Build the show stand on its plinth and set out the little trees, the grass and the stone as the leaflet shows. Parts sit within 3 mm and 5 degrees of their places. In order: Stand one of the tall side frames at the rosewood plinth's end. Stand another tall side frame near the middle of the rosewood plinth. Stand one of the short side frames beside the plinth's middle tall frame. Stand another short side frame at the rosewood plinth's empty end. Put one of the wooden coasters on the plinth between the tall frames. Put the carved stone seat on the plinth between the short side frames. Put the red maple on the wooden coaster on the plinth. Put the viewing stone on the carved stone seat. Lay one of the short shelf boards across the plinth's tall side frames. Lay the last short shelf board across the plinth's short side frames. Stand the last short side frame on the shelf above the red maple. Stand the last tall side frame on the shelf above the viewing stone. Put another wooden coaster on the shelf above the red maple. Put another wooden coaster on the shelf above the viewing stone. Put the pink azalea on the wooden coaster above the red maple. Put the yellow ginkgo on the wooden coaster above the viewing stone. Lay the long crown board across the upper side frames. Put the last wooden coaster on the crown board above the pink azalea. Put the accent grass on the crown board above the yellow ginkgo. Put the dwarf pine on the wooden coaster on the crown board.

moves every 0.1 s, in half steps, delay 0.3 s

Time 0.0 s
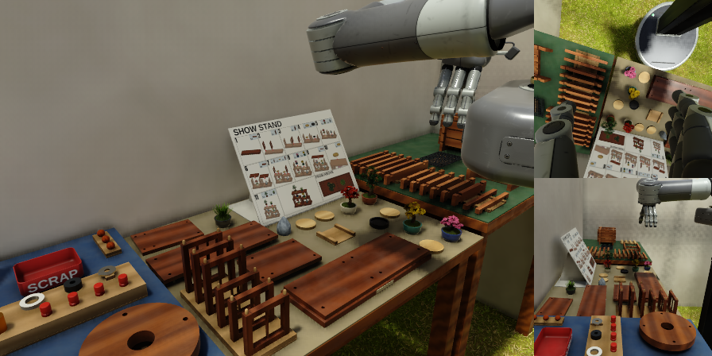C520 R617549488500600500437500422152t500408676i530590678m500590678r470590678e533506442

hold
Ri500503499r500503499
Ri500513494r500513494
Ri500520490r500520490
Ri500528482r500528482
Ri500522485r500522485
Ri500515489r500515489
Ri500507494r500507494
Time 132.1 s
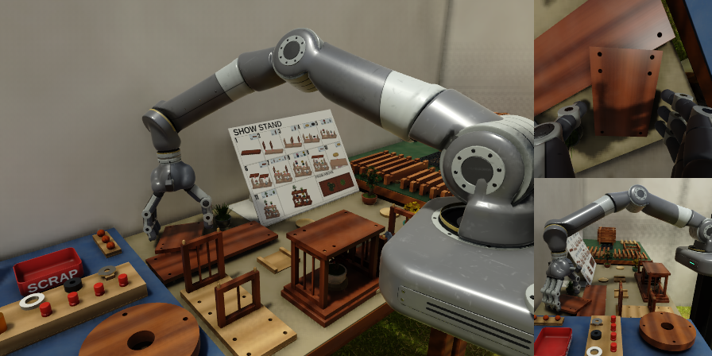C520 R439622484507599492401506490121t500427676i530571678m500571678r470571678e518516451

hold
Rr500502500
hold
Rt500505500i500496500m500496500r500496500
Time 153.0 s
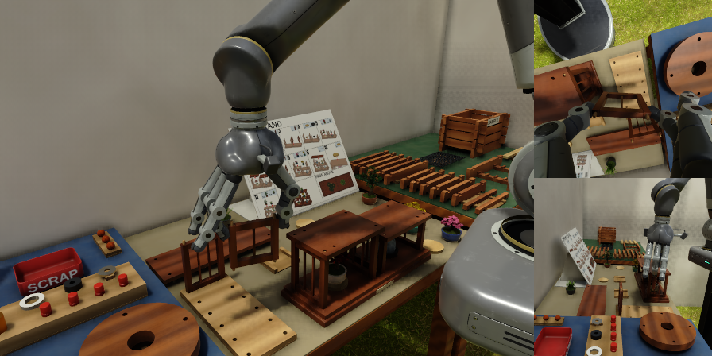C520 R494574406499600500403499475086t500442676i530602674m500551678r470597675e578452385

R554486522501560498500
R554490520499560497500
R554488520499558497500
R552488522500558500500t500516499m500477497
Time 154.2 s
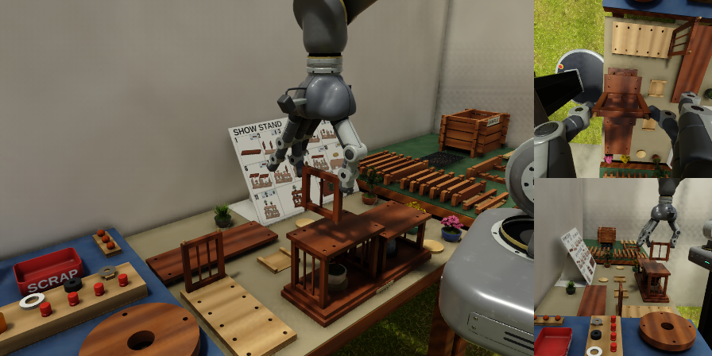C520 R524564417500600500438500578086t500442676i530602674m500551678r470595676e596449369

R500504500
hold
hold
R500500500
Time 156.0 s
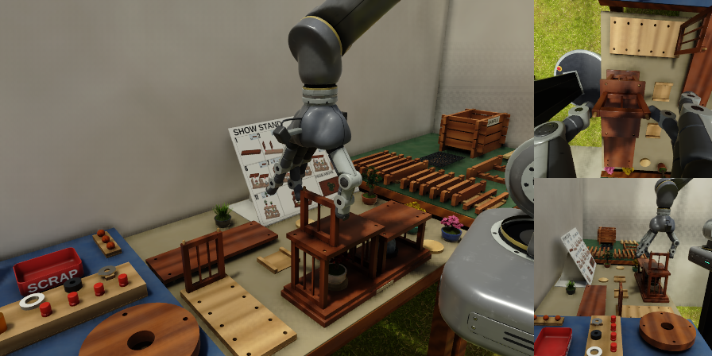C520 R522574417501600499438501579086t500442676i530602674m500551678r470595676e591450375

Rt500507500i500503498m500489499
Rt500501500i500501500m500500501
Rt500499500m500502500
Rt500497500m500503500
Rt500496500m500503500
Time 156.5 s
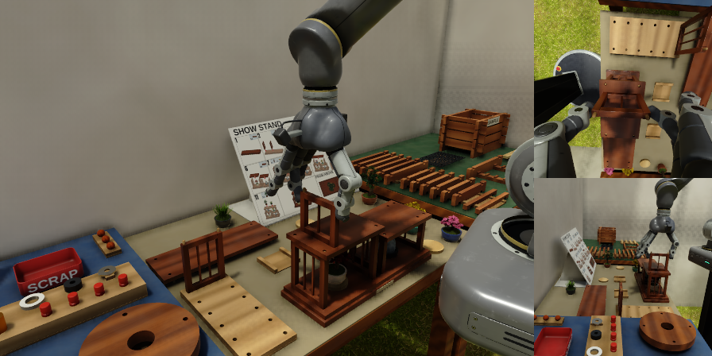C520 R522574417501600500438501579088t500441676i530602674m500552678r470595676e591450375

Rt500492500i500506496m500509500r500508496
Ri500514491m500508500r500519490
Rt500497500i500516488r500520488
Rt500502500i500515489r500516489
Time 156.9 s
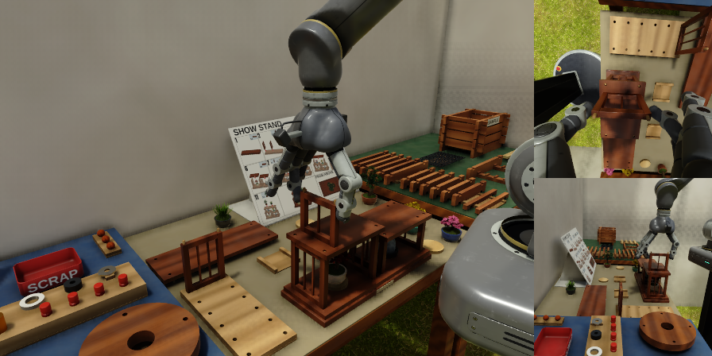C520 R522575417501600500438501579095t500438676i530604673m500556678r470596675e591450375

Ri500510492r500510492
R500490500t500502500i500506495r500509492
R500476500i500503497r500507494
R500456500
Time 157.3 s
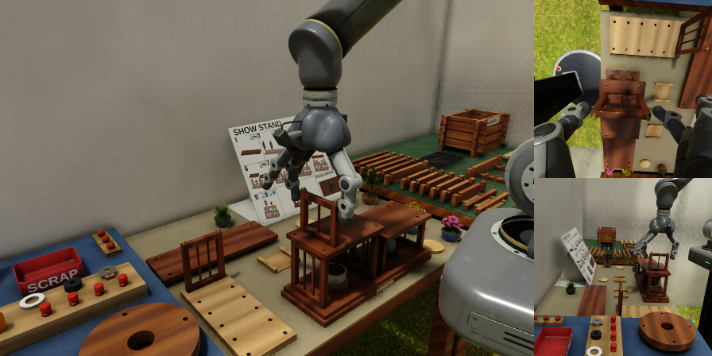C520 R522575417501600500438501579104t500435676i530621660m500562678r470617663e591450375

R498434499500498500500
R482434504500484500500i500501499
R451456509500462500500
R428480514501448498500
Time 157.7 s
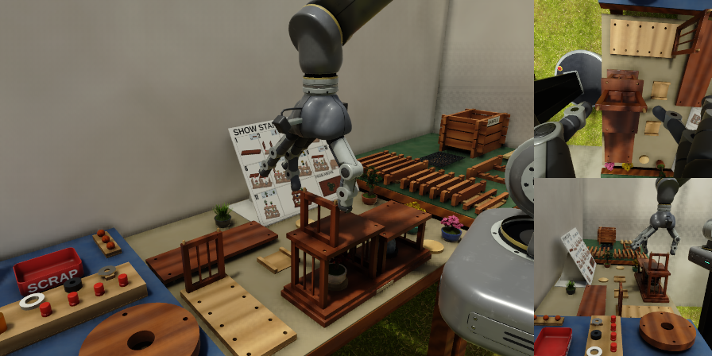C520 R522565417500600500438500578103t500436676i530624657m500562678r470624657e595449370

R423492516501442498500
R425494515500442500500
R425496515499442502500
R423506516499442502500
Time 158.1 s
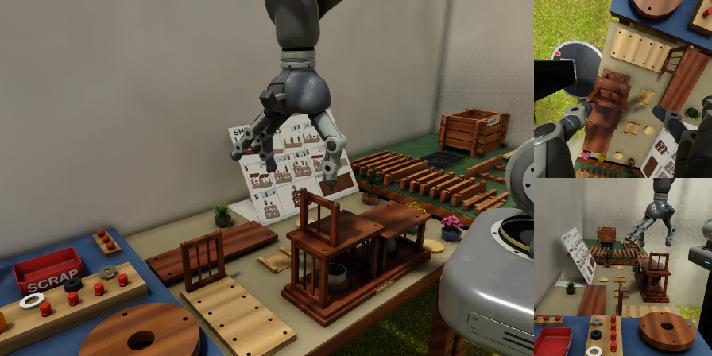C520 R508559419501600500414501551103t500436676i530624657m500562678r470624657e588450377

R423520514500444500500
R423538514499444502500e441526563
R423558514501444503500e438534566
R425570517501444503500
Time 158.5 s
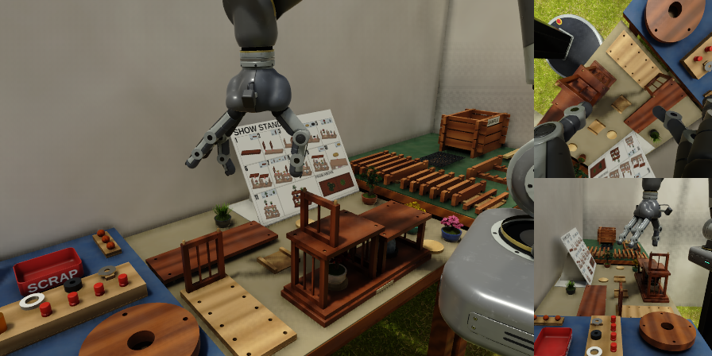C520 R492560423501600500400501509103t500436676i530624657m500562678r470624657e576454389

R425572515499442502500
R430568513499446502500
R437562513501452504500
R451554509501464504500
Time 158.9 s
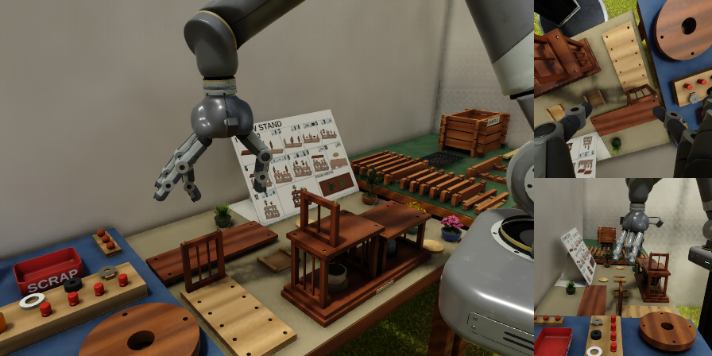C520 R475574426501600500406501465103t500436676i530624657m500562678r470624657e560463403

R471546505501478503500
R487536502501490503500
R497522501
R502512501
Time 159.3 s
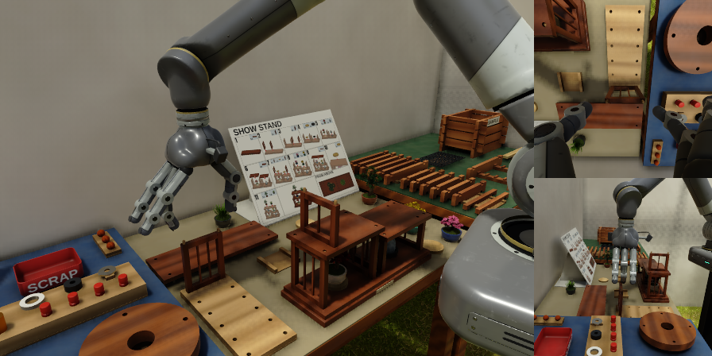C520 R464586428501600500420500440103t500436676i530624657m500562678r470624657e550472411

R502506501
hold
R499502502
hold
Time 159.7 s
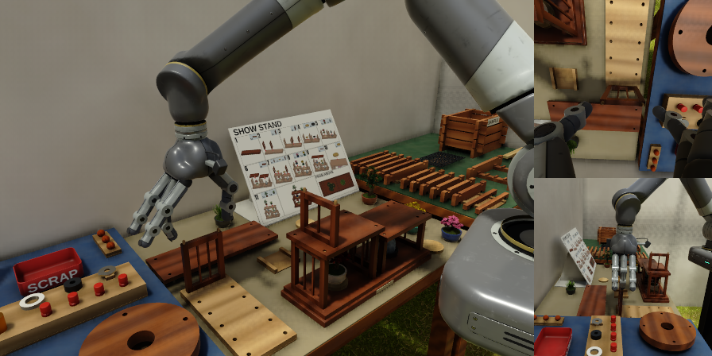C520 R464590428500600500420500439103t500436676i530624657m500562678r470624657e549473412

R500500500
hold
R500506500
R499520502
R499534502
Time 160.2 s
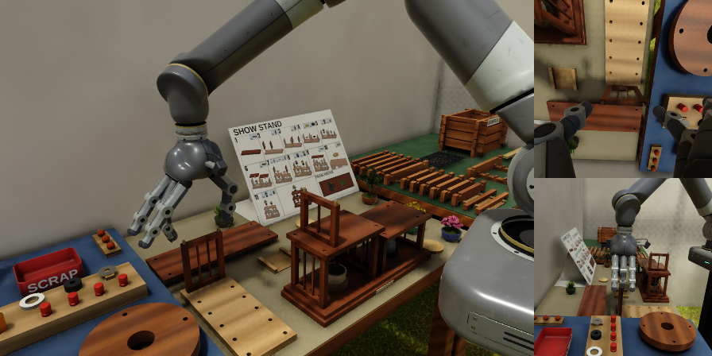C520 R464590428500600500420500440103t500436676i530624657m500562678r470624657e549474412

R500540500
R501534498
R501524498
R500514500
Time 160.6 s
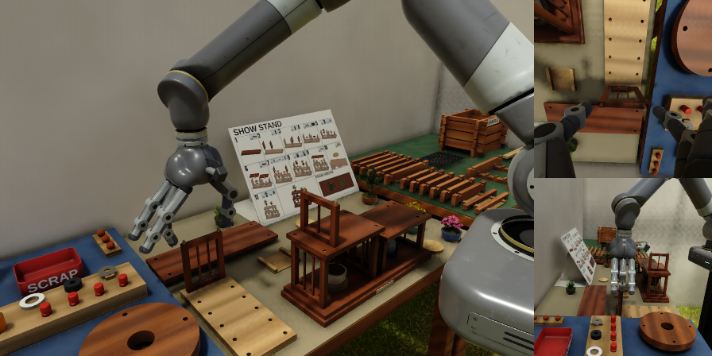C520 R463596429500600500420500440103t500436676i530624657m500562678r470624657e546476414

hold
hold
hold
hold
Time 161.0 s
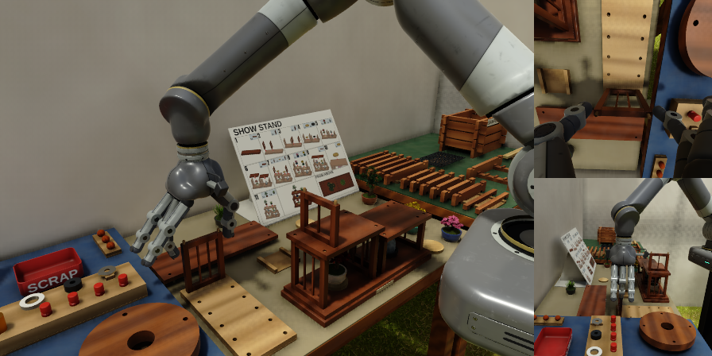C520 R463600429500600500420500440103t500436676i530624657m500562678r470624657e545477414

Rt500504500m500496500
Rt500511500m500489500
Rt500506500i500498502m500490500r500498502
Rt500501500i500501500m500498500r500501500
Rt500499500i500500501m500494500
Rt500510500i500495504m500479498r500495504
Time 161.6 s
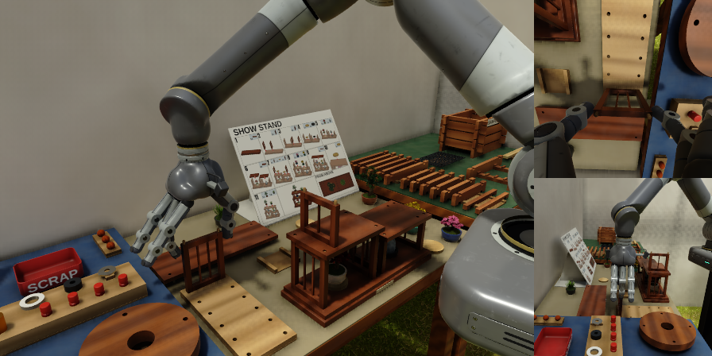C520 R463600429500600500420500440090t500442676i530624657m500555678r470624657e545477414

Rt500522499i500493506m500464494r500493506
Rt500525498i500492506m500462492r500493506
Rt500526498i500492506r500492506
R500498500t500523498i500492506m500468494r500492506
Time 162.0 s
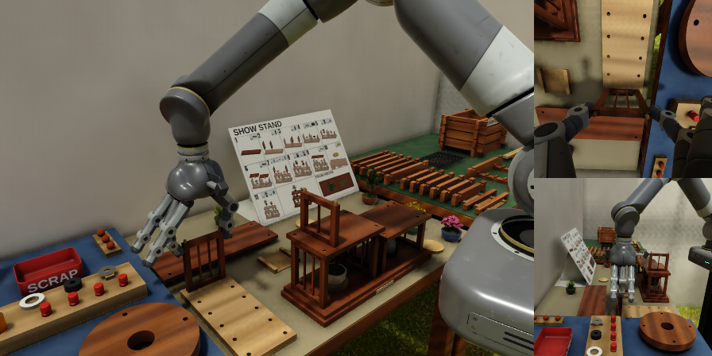C520 R463600428500600500420500440086t500441676i530620661m500551678r470621660e545477414

R500494500t500520498i500492505m500471495r500492506
R500482500t500518499i500492505m500474496r500492505
R504470499t500517499i500492505m500476497r500492505
R516454503500504500500t500516499i500492505m500477497r500492505
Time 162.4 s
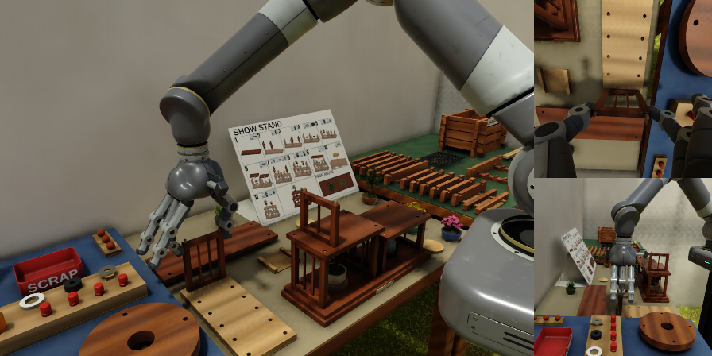C520 R463600429500600500420500440086t500442676i530611667m500551678r470612667e545477414

R533440509500512500500t500515499i500492505r500492504
R559430518501524498500i500493503m500478497
R585428524501534498500i500496502r500496502
R596426528498538499500i500497501r500495502
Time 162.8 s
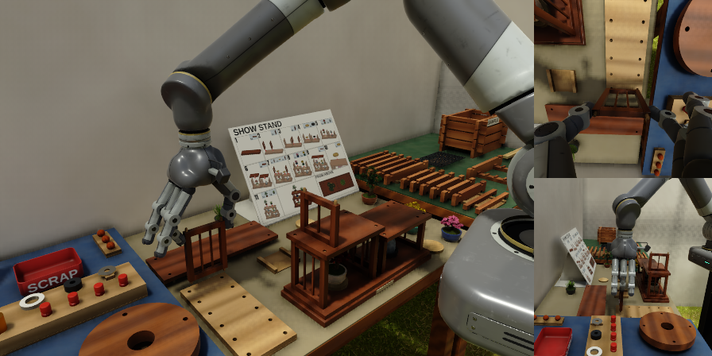C520 R467590429499600500418500443086t500442676i530602673m500551678r470603673e551472411

R598426529498538499500i500497501
R598426529499538497500
R601428527499538497500
R602430530499538497500t500521498i500501500m500468494
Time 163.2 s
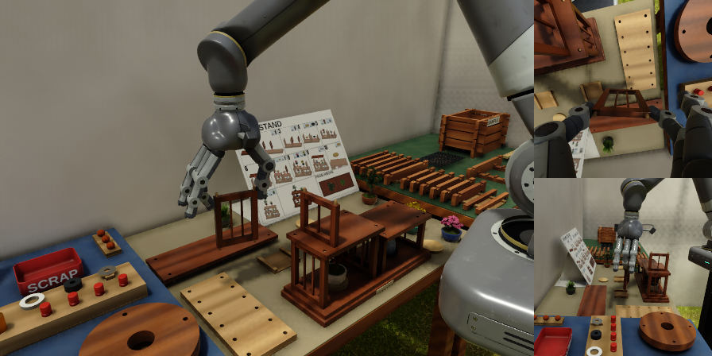C520 R487574435499600500406499467086t500442676i530596676m500551678r470596676e569459402

R604436531499540497500t500527497i500501500m500459491
R609460532499544497500t500528497m500458490
R618486533499546497500i500499500
R621498534499546497500
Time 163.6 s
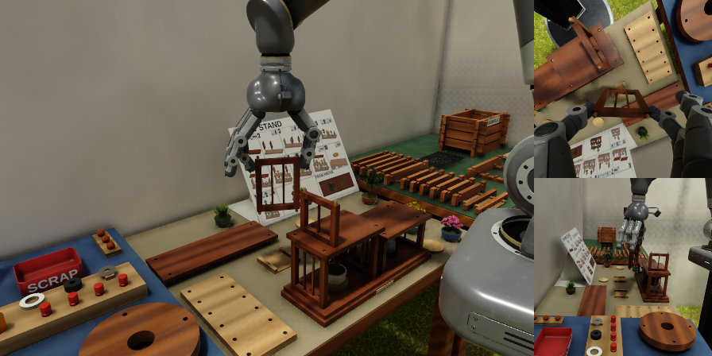C520 R509559441499600500400499496086t500442676i530596676m500551678r470595676e584452388

R621500536499548497500
R621500534501548498500
R621502534501546498500
R621504534499546497500
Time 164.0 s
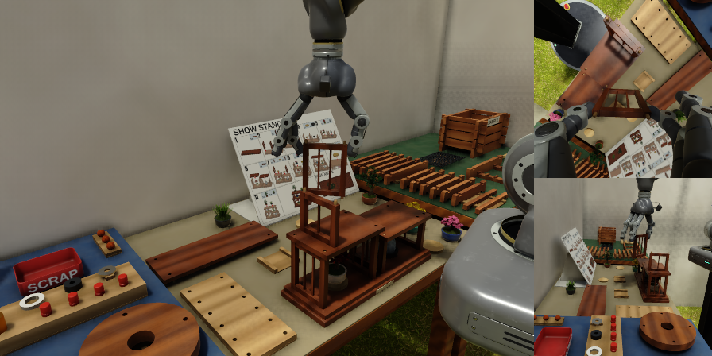C520 R535557449499600500405499532085t500442676i530595676m500551678r470595676e593450378

R619506536499546497500
R615508534499544497500
R604510529501540498500
R571524520501528498500
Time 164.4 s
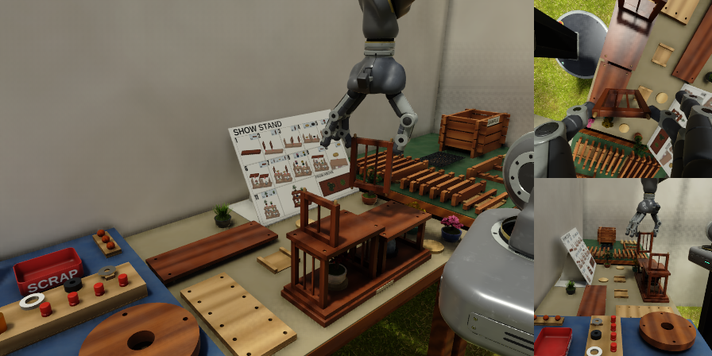C520 R562558456499600500422499563085t500442676i530595676m500551678r470595676e597449372

R537538510501514498500
R511536504
R502524501501502498500
R500512500
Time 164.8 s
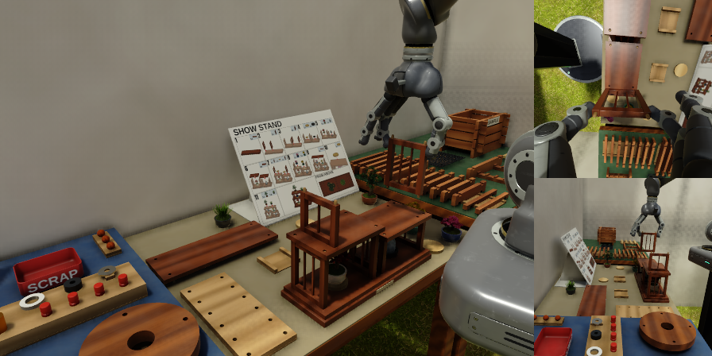C520 R578563461499600500438500578085t500442676i530595676m500551678r470595676e597449375

R500506500
hold
R500500500
hold
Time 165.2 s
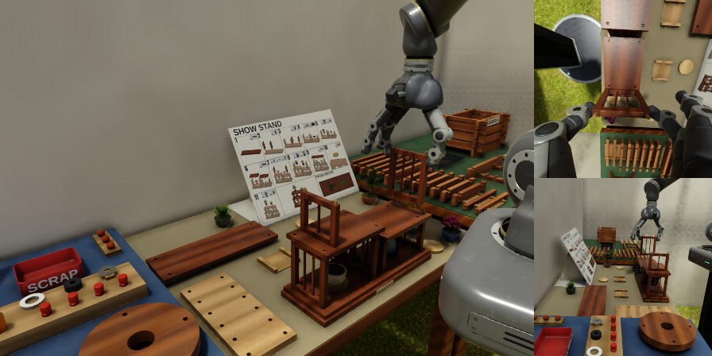C520 R578567461500600500438500579085t500442676i530595676m500551678r470595676e597449376

hold
R497514497
R494526494502498501500
R495526496
R499518497
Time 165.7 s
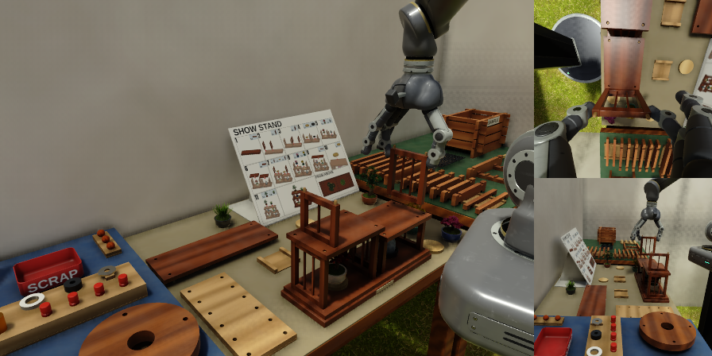C520 R578568460500600500438500579085t500442676i530595676m500551678r470595676e597449377

R500514500
R500512500
R500512500
R500510500
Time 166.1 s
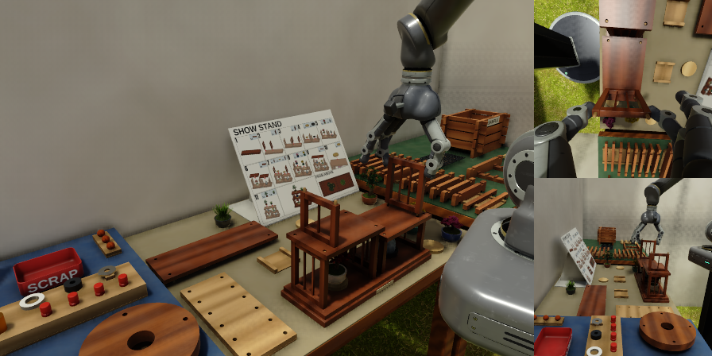C520 R577572460499600501438499578085t500442676i530595676m500551678r470595676e597450379

R500506500
hold
hold
Rt500514499m500478497
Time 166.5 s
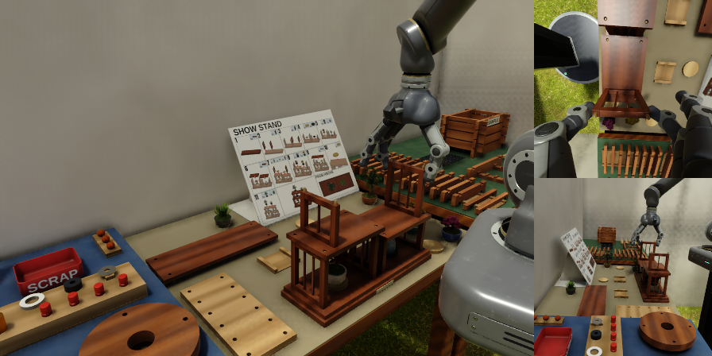C520 R577574460500600501438499578085t500442676i530595676m500551678r470595676e596450380

Rt500501500m500499500
Rt500498500m500501500
Rt500498500m500502500
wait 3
R500498500t500499501
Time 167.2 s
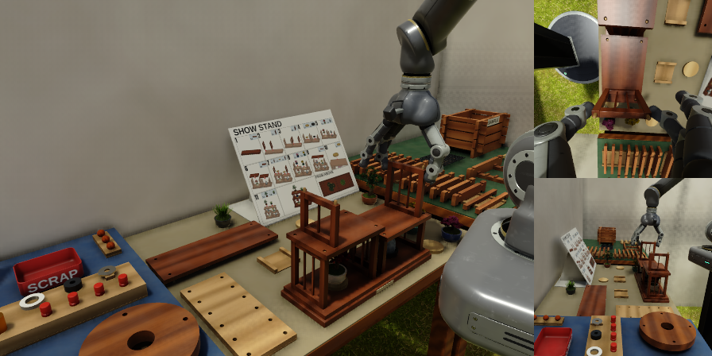C520 R577575460499600501438499578091t500440676i530595676m500554678r470595676e596450380

R500492500
R500484500
R500472500t500501500
R500462500t500504499
R500462500t500506499
R500472500t500493499i500530481m500508500r500530481
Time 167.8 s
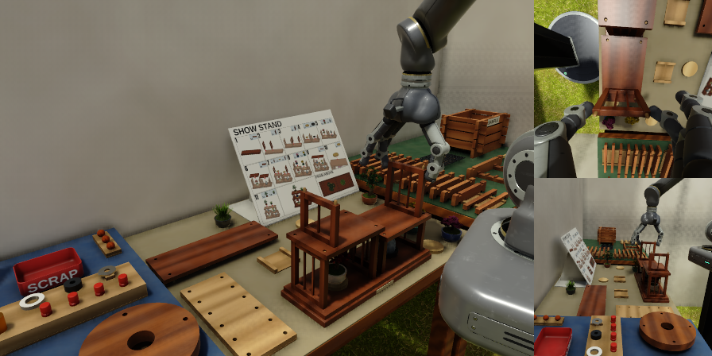C520 R577572460499600501438499578092t500439677i530595676m500554678r470595676e597450378

R500484500t500485500m500506500
R500494500t500495500i500520487m500507500r500517489
Ri500508493r500508493
Rt500504500
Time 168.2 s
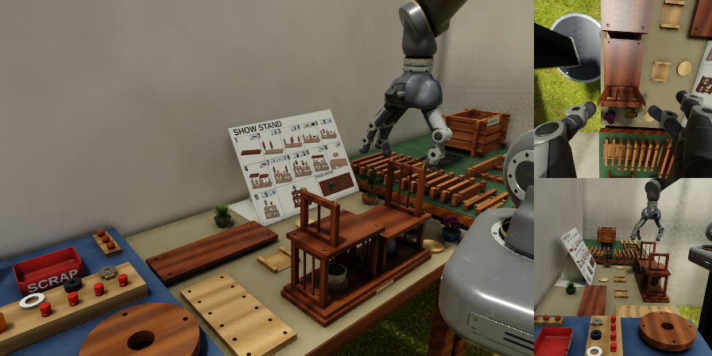C520 R577565460499600501438499578094t500439676i530609669m500557678r470610669e598449374

Rr500505496
R494494504500504500500t500505500m500491500r500505495
R486486510500512500500t500512500m500488500
R472484522500522500500m500488500
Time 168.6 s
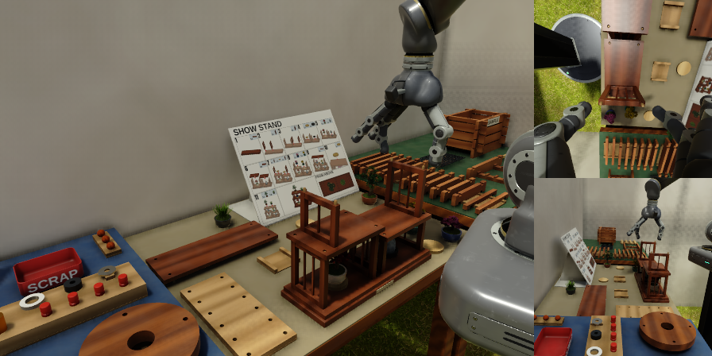C520 R577565460499600501438499578103t500435676i530624658m500561678r470621661e598449374

R455488533500534500500t500509500m500488495
R440494547498546499500t500506500m500488490
R428498556498554499500t500505500m500493493
R425522559500556500500t500509494m500495493
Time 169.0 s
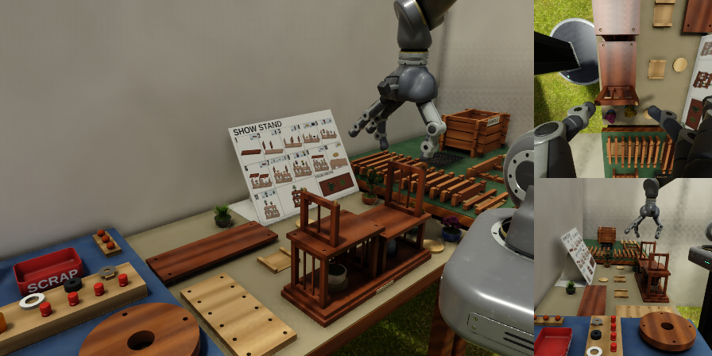C520 R573562463500600501448499586082t500445676i530624657m500550678r470624657e596450379

R427558554502554501500t500511488m500498496
R433584549502550501500t500507498i500499501m500492496r500498502e470528591
R437594549501548503500t500500499i500501500m500500499r500500501
R439596549501548503500t500502495
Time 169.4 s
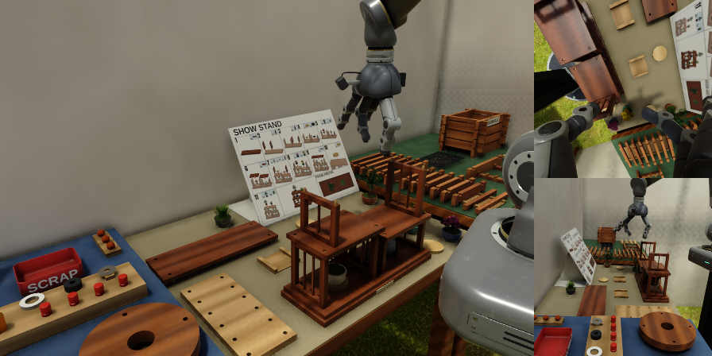C520 R557565475501600500487501599063t500452674i530624657m500539668r470625657e589453396

R436596546504548501500t500506497i500498502m500495498r500498502
R436596546504548501500t500500498i500499501m500502500r500500499
R437594549504546501500t500500498m500500499r500500499
R442590548504544501500i500502498m500504501
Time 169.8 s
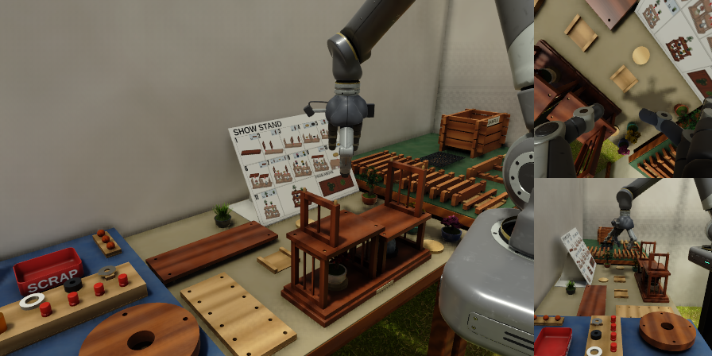C520 R543585486501600499525501597056t500458668i530625657m500537666r470625657e579463417

R444586542503542503500t500500497
R458574532503534503500r500500501
R476558521504520501500t500499499i500502498
R488542511502510501500r500500501
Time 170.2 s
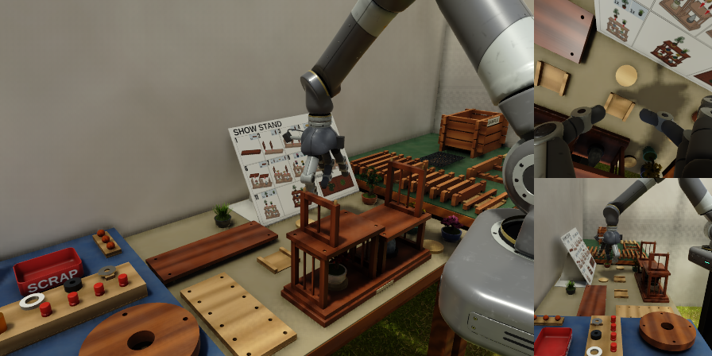C520 R530606497501600499557501582053t500460665i530624658m500537666r470624657e566477431

R496526505
R502514501i500503497
R503508499
R500504500502500501500
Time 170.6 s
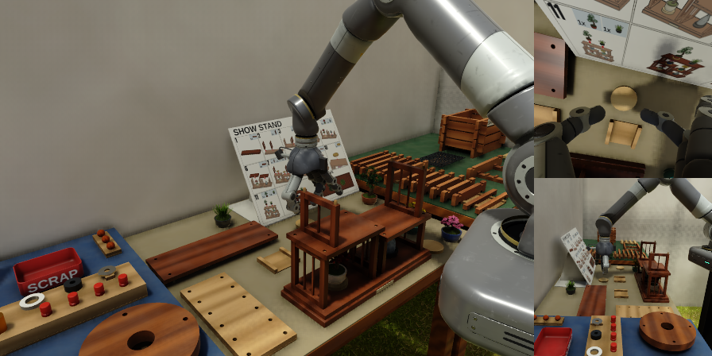C520 R524618501500600499568500573055t500460664i530622659m500538666r470625657e561485436

Rr500501499
hold
hold
R502514501
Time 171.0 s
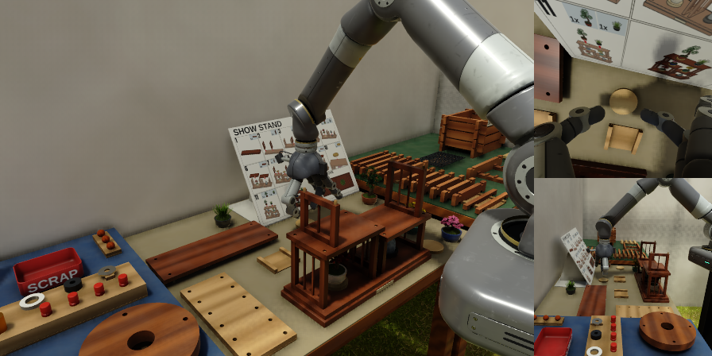C520 R524619501500600500568500573055t500459664i530622659m500538666r470624658e561485436

R504528501
R501538503
R499538502
R500530500
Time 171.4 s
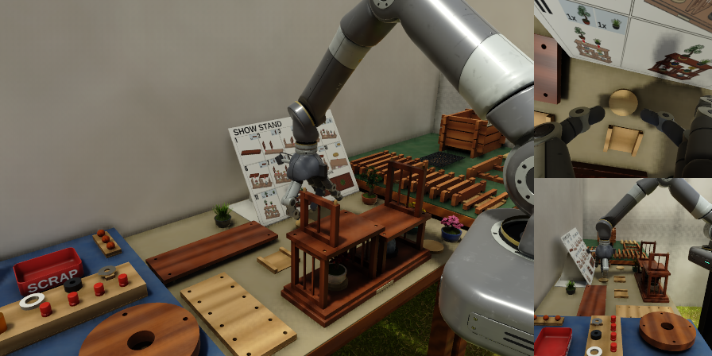C520 R525622501500600500568500573055t500459664i530622659m500538666r470623658e560486437

R503518499
hold
R500502500
hold
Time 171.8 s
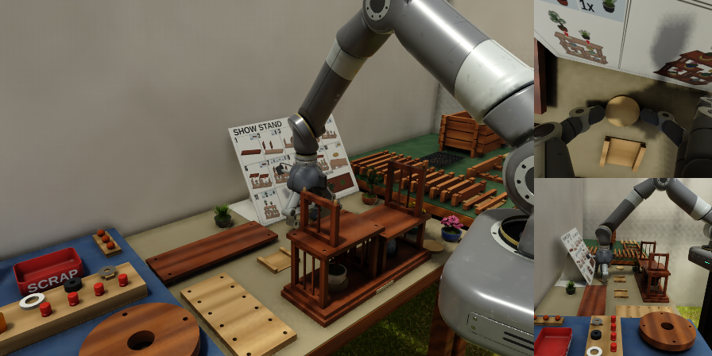C520 R525629501500600500568500573055t500459664i530622659m500538666r470623658e559490440

hold
R500502500t500502498i500503498m500496494
R500504500t500505495
Rt500505495m500496495
Rt500503499i500501499m500497500r500501499
R500498500t500501503i500497503m500496501r500499500
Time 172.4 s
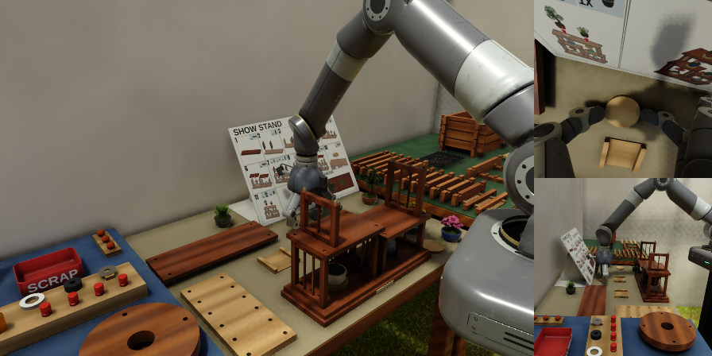C520 R525629501500600500568500573052t500460663i530623658m500536663r470623658e559490440

R500498500t500501502i500495504m500495499r500498501
R500498500i500494505r500499501
R500498500t500502499i500497502m500496497r500501499
R500498500i500497502
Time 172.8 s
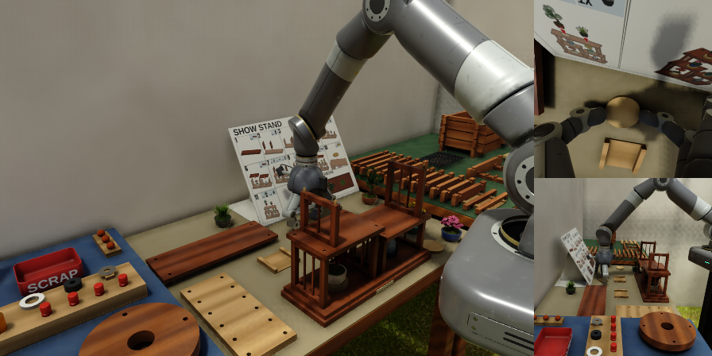C520 R525629501500600500568500573048t500463661i530623658m500534662r470621660e559490440

R500496500t500504496m500495498
R501482498t500505496i500498502m500494498r500498501
R501466492500496500500i500497502r500496503
R504452468500482500500t500506497i500496503m500492497r500494504
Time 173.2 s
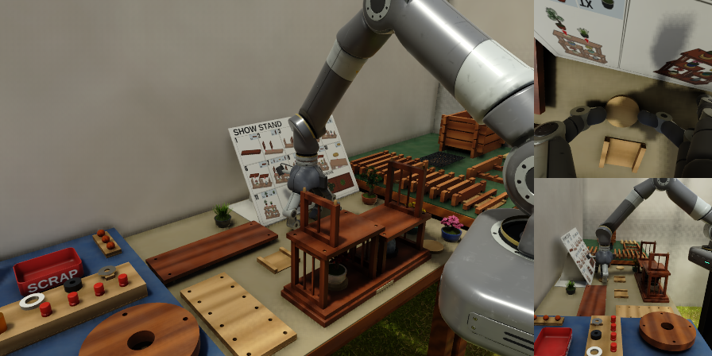C520 R525628501500600500568500573047t500462661i530618662m500533660r470620661e559490440

R509444442500468500500i500495504m500491497r500494505
R513430424500458500500i500495503m500490496r500494504e541428446
R513418416500454500500t500507497i500495503m500489496r500494504e549424436
R513410416498454499500i500495503m500488496
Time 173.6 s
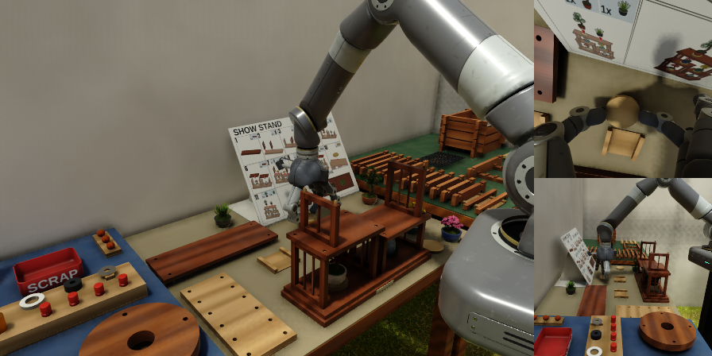C520 R525620496500600500561500579047t500463659i530614665m500533660r470615664e563481433

R512410413496454499500t500508497i500496503r500496503
R512412413496454499500i500496503m500487495r500495503
R514414414498452499500t500509497i500495503m500486495r500495503
R515428406499448497500
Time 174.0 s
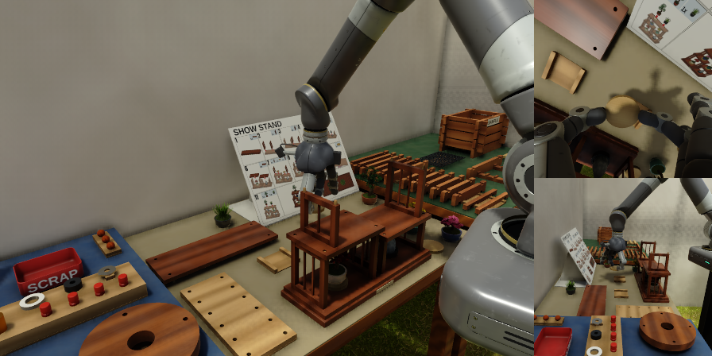C520 R528602478499600501530499595047t500463659i530609669m500533660r470609669e573464417

R516446396497444497500t500510496i500496502m500484494r500495502
R515460391496440499500t500511496i500495502r500495503
R515468391498440499500i500495503m500483493r500495503
R517474394498442499500i500495503m500482493r500495502
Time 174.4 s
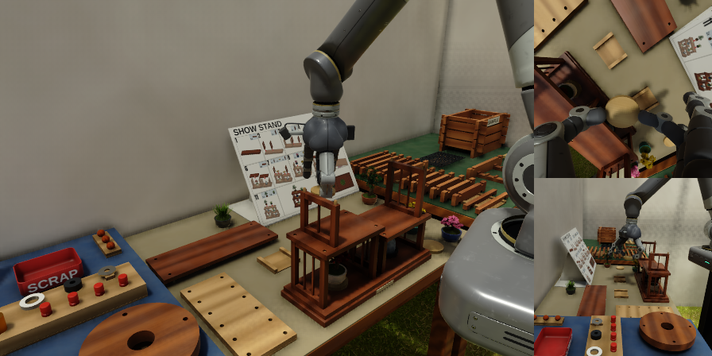C520 R532585458499600501492499600047t500463659i530604672m500533660r470604672e584454396

R513480403496448499500
R510504432497464497500i500496501r500497501
R504528461496480499500
R501532485
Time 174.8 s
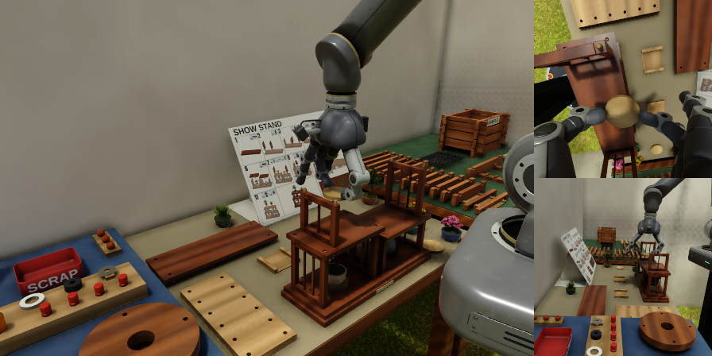C520 R535579434499600501450498586047t500463659i530598675m500533660r470597675e592449376

R499522497498498499500m500483493r500499501
R500512500i500500501
R500508500
hold
